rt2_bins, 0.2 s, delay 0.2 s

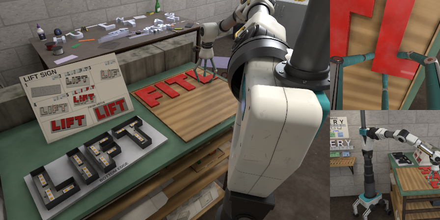R 205 -841 878, 0 0 -100, -81 -59 0, 60, tips 0 -35 199, 32 19 199, -31 18 199. Base. Camera 98 352 1549, 23 -76 -60, -96 -27 -3

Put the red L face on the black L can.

0 128 128 133 128 128 128 189 128 128 128 128 128 128 129 130 128 128 128 128
